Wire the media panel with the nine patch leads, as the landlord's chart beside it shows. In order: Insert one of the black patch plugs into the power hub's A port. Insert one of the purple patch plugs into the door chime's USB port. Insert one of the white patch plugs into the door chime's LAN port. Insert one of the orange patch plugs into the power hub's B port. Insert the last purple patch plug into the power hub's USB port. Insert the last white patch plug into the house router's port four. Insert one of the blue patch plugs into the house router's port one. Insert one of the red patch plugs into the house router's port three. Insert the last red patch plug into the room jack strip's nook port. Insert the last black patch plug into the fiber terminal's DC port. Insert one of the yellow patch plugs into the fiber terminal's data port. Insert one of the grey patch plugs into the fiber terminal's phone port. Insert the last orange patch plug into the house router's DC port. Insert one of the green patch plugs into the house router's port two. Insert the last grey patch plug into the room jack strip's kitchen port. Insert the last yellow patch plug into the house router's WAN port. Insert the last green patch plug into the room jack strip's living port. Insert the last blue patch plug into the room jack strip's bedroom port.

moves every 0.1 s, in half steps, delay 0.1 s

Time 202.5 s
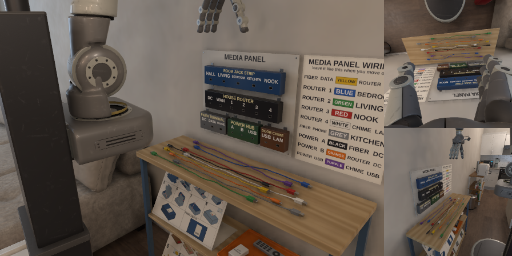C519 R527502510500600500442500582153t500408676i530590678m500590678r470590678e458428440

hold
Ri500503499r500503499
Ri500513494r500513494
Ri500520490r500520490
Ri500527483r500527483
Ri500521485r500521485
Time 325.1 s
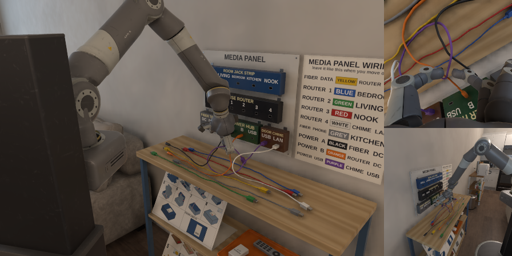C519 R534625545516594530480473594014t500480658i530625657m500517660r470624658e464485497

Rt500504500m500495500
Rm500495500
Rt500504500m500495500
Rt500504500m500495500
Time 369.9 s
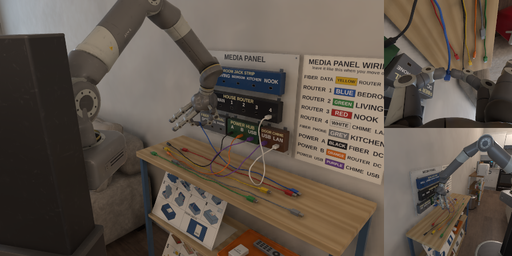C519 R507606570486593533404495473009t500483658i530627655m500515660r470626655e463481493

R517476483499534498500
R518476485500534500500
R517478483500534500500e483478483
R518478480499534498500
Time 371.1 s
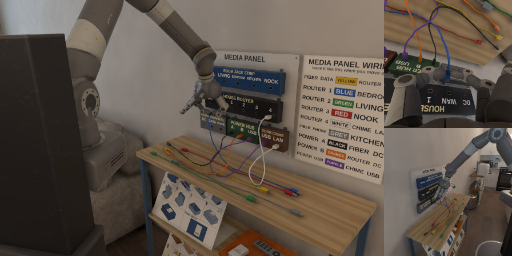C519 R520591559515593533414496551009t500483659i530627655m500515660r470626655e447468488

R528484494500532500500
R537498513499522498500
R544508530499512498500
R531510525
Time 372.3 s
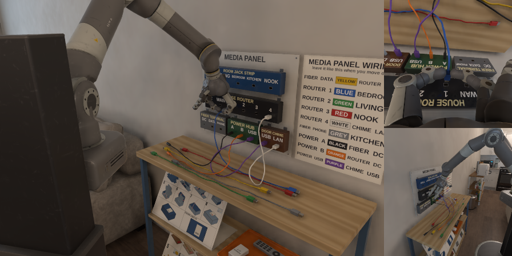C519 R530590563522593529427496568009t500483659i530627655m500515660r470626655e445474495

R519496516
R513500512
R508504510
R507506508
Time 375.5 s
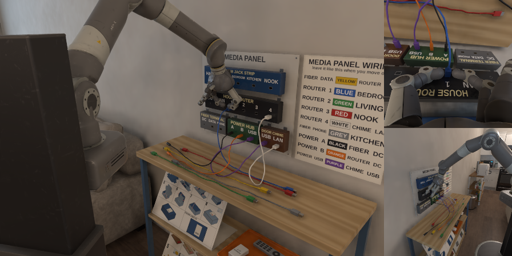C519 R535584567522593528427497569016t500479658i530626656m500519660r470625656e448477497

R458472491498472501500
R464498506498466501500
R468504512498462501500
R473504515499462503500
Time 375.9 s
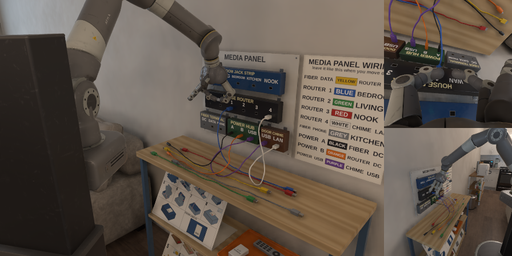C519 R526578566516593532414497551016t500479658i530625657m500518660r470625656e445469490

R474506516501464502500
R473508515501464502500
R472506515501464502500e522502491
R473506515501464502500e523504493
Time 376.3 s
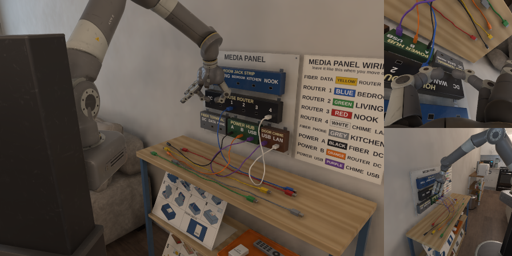C519 R520580569505594535403496525016t500479658i530625657m500518660r470625656e449469488

R475508514500464500500e521506498
R473512515500462500500
R472516515501462502500
R473524515501464502500
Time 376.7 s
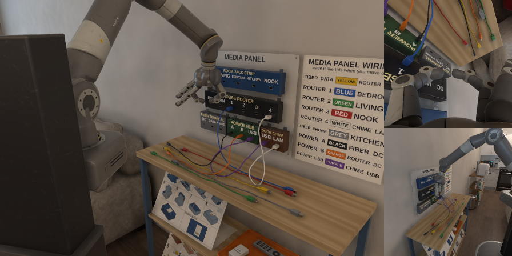C519 R513582572495594535400496496016t500479658i530625657m500518660r470625656e453471488

R473534515499464503500
R473544515500464500500
R472550517500464500500
R472554515501464502500
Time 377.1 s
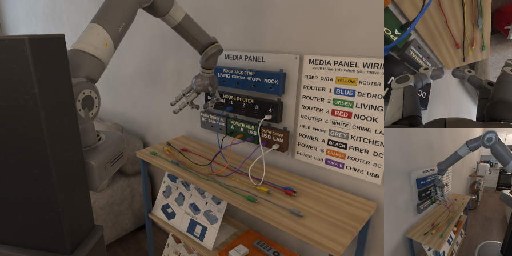C519 R507590575485594532405496469016t500479658i530625657m500518660r470625656e457475491

R473556515501464502500
R475556514500464500500
R473554515500464500500
R472554515500464500500
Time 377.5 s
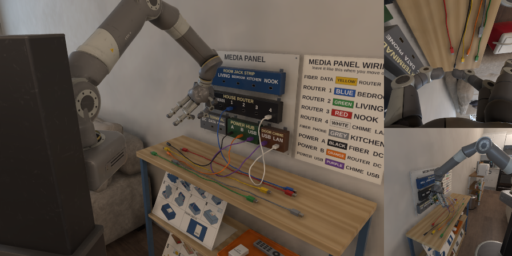C519 R501602579476594526418495443016t500479658i530625657m500518660r470625656e462484497

R473556515500464500500
R472560517500464500500
R473568515500466500500e519556527
R478584511500474500500
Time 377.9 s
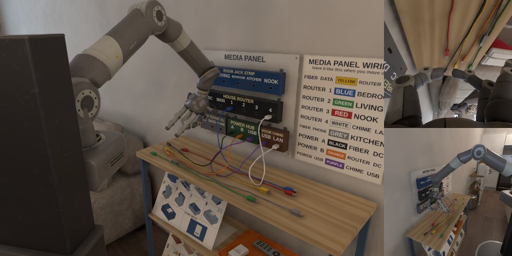C519 R495615582470594518437495422016t500479658i530625657m500518660r470625656e465495503

R488592507500482500500
R493570503
R498538501
R502514499
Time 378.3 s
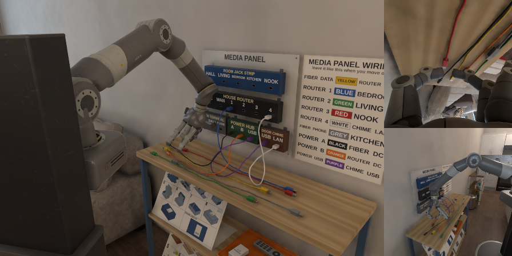C519 R492632583468594513447494416016t500479658i530625657m500518660r470625656e468508509

R502508499
R500504500
hold
hold
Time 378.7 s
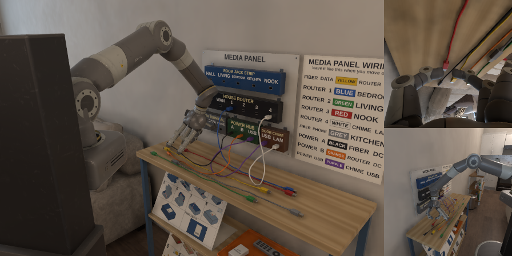C519 R492634583468594514446494416016t500479658i530625657m500518660r470625656e468509509

hold
hold
R510532494t500498500m500502500
R519562488
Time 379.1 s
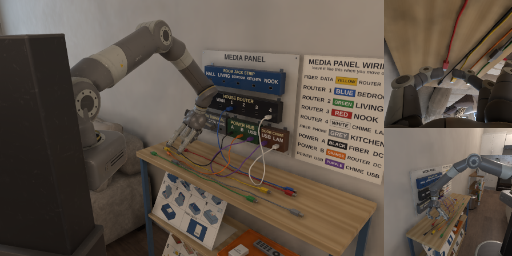C519 R493634583468594514446495416016t500479658i530625657m500518660r470625656e468509509

R507554495t500499500
R488522509
R475504514
R478504515i500499501
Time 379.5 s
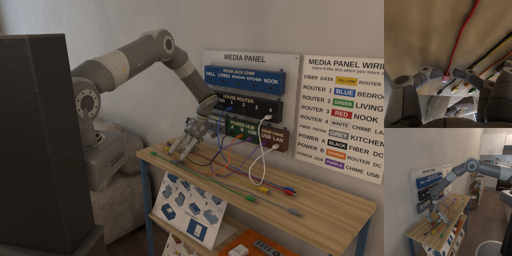C519 R493643583468594514446494416019t500478658i530625657m500520660r470625656e470516511

R487508509
R495508504
R498504501
Ri500500499
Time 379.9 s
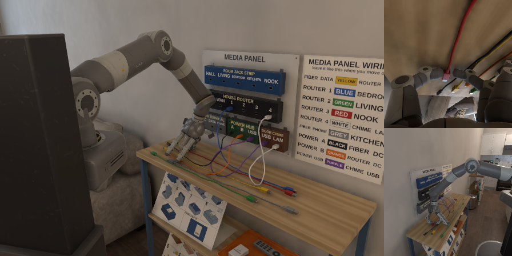C519 R490645585468594514446494416019t500478657i530624657m500520660r470625656e468517512

R500504500
Rt500499501i500502498
Ri500502498
Ri500503498
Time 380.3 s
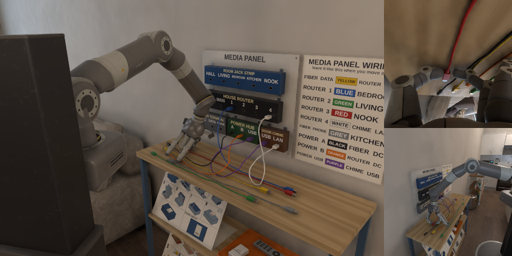C519 R490645585468594514446494416019t500478657i530622659m500520660r470625656e468517512

Ri500503497
Rt500504501m500495500
Ri500501499
Rm500495500
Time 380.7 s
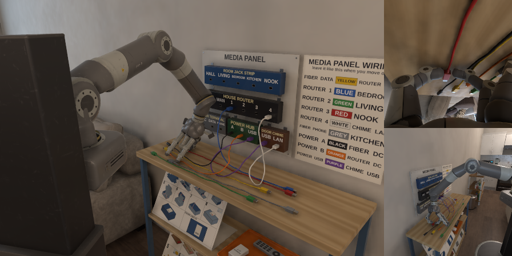C519 R490645585469594514446495416015t500480657i530625657m500518660r470625656e468517512

Rt500503500m500499500
Rt500502498i500498502m500494497r500498502
Rt500508495i500493506m500485491r500493506
Rt500513492i500493506m500477485r500493506
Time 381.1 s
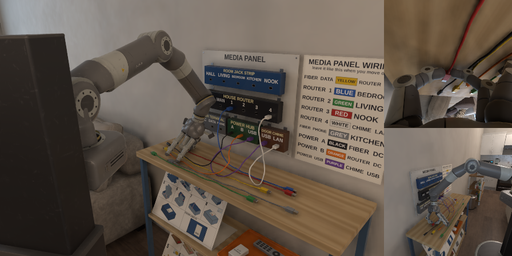C519 R490645585469594514446495416010t500482657i530624658m500515660r470624657e468517512

R499502498t500514492i500492506m500477485r500492506
R499500498t500515492i500492506m500476486r500492506
R500490500t500515491i500492506r500492506
R500482500i500492506r500492505
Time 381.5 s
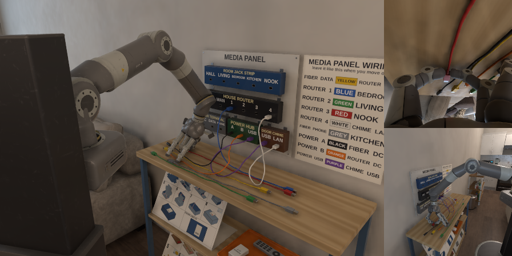C519 R490644584468594513446494416009t500482658i530619662m500514660r470614665e468517512

R500476500i500492506m500477485r500492505e503480492
R500474500t500513493i500492505m500480488r500492505
R500476500t500510495i500492505m500486492r500492505
R500480500t500508496i500492505m500488494r500492504
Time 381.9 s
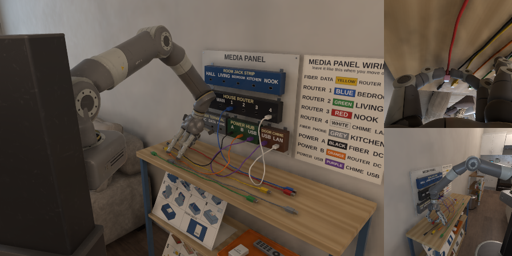C519 R490639585468594514446494416008t500482658i530608669m500514660r470604672e468513511

R500486500i500492505r500494503
R500496500i500492504r500495502
Ri500495502m500487493r500496502
hold
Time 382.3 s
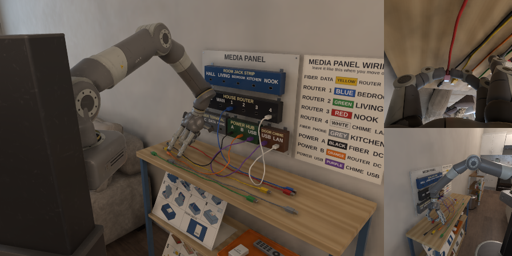C519 R490637585468594514446494416008t500482658i530598675m500514661r470596676e468511511

Ri500512493r500512493
Ri500515492r500515492
Ri500514491r500515491
Ri500514490r500514490
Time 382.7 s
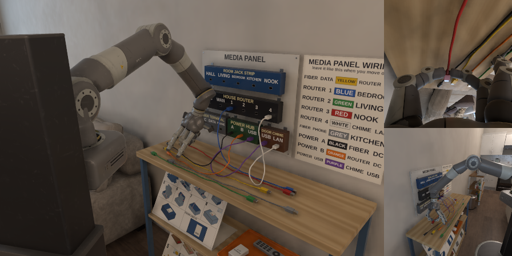C519 R490637585468594514446494416008t500482659i530609669m500514661r470607670e468512511

Ri500513490r500514490
Ri500511491r500511491
Ri500507494r500508493
Rr500504496
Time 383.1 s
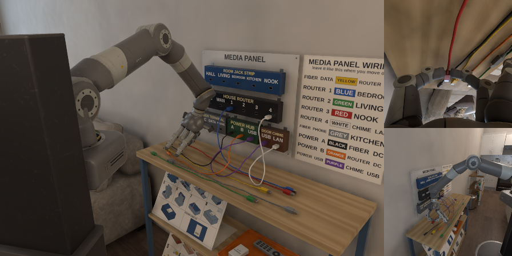C519 R490637585468594514446494416008t500482659i530624658m500514661r470622659e468512511

hold
hold
R504458494500504500500
R513416489500512500500
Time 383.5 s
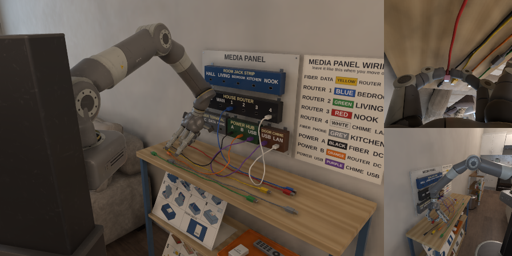C519 R490636585468594514446494416008t500482659i530627655m500514661r470624658e468512511

R523398481502522499500
R526408473501530502500
R531416469501532502500e495428455
R533420468501532502500e493432453
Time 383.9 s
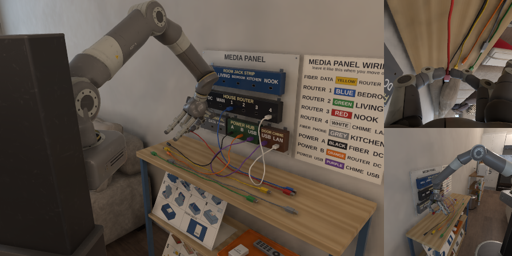C519 R495616580472594521431495428008t500482659i530627655m500514661r470624658e465495504

R533418468500534500500e486438458
R531420469500534500500
R531428469501534502500
R533436468501534502500
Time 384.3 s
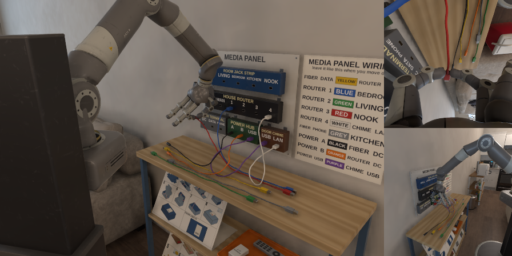C519 R502598573478593529415496448008t500482659i530627655m500514661r470624658e462481494

R536450465500534500500
R534464465500534500500
R534478465500534500500
R538490464500532500500
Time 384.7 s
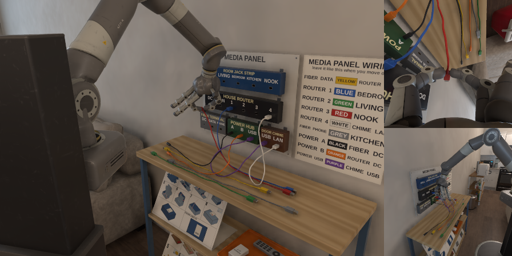C519 R510588566486593534404496473008t500482659i530627655m500514661r470624658e458472486

R539498461500532500500
R539500461500534500500
R537500462500534500500
R538500464499534498500
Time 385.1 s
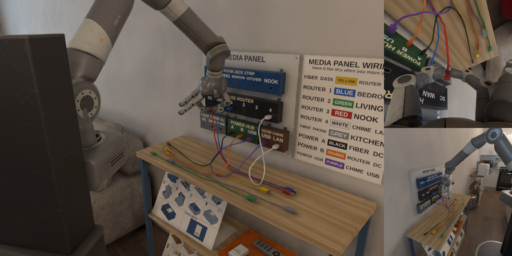C519 R519587558495593537400495498008t500482659i530627655m500514661r470624658e457468483

R539500463499534498500
R537500462501534497500
R539500461501534497500
R537498462500534500500e498492490
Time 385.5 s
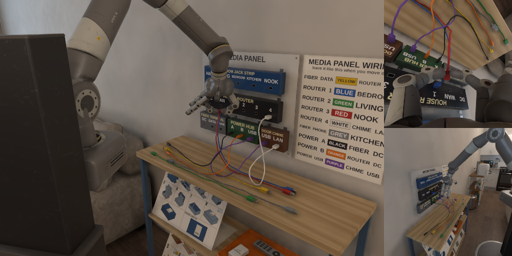C519 R528587549506592538403496525008t500482659i530627655m500514661r470624658e456466481

R538498464500534500500
R539500461499534498500
R537500462499534498500
R538500464501534497500
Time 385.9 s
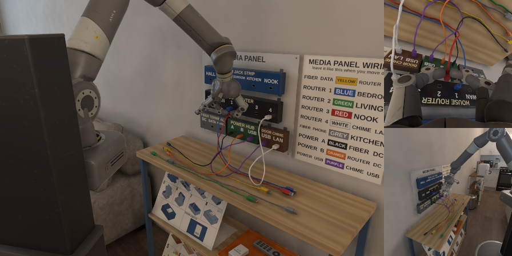C519 R537587541516592535413496549008t500482659i530627655m500514661r470624658e455465479

R544502464499532498500
R551504472499528498500
R552512501499516498500
R547516527
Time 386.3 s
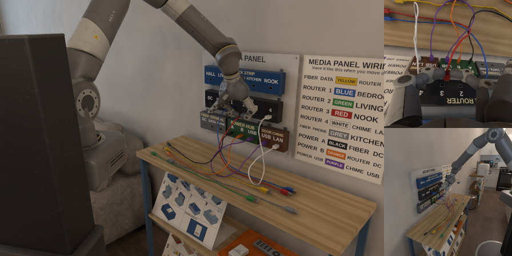C519 R547588534524592531426497567008t500482659i530627655m500514661r470624658e455467481

R532512526
R515506511
R503500503
hold
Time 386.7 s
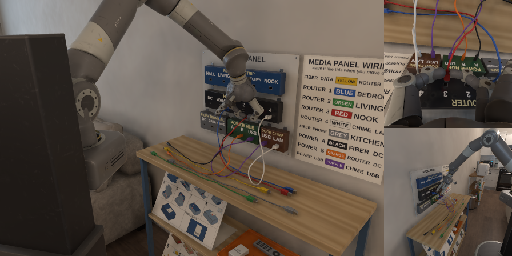C519 R553590539525592530427497568008t500482659i530627655m500514661r470624658e460472487

hold
hold
hold
R510494509
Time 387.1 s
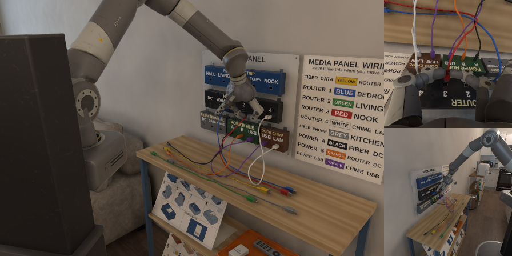C519 R553590539525592530427497568008t500482659i530627655m500514661r470624657e460472487

R519488516499502503500
R519494516
R513502512
R508504510
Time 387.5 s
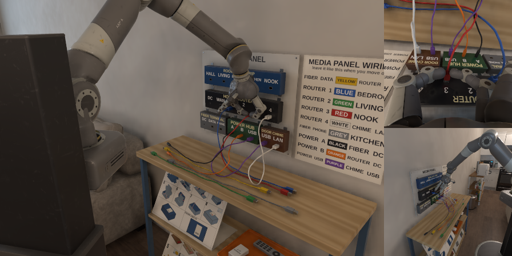C519 R556589542524593530427497569008t500482659i530627655m500514661r470624657e461475488

R508502510
R507502508
R508500510
hold
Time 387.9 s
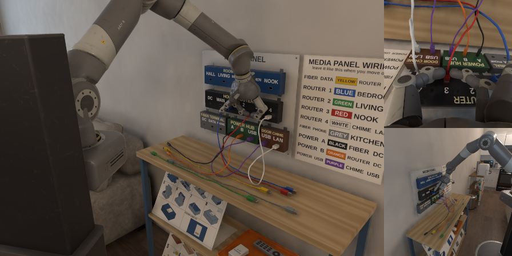C519 R558590543524593530427497569008t500482658i530627655m500514661r470624657e462477490

R504500505
hold
hold
R507500506
R510498509
